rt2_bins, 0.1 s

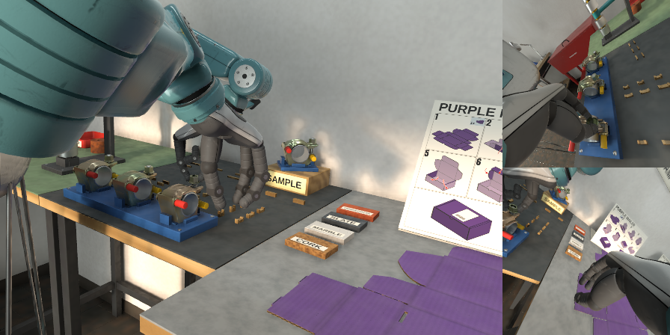R 396 -179 147, 1 0 -100, 98 18 1, 16, tips 15 31 124, 21 62 125, 4 63 125. L 432 94 101, 0 0 -100, 87 -50 0, 4, tips 16 -33 124, 16 -59 125, 7 -44 63. Base. Camera 181 -684 335, 42 87 -25, 90 -42 6

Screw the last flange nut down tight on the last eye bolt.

0 128 128 128 128 128 128 211 128 128 128 128 128 128 128 128 128 129 128 129 128 128 134 255 128 133 129 127 123 129 128 129 128 128 128 128
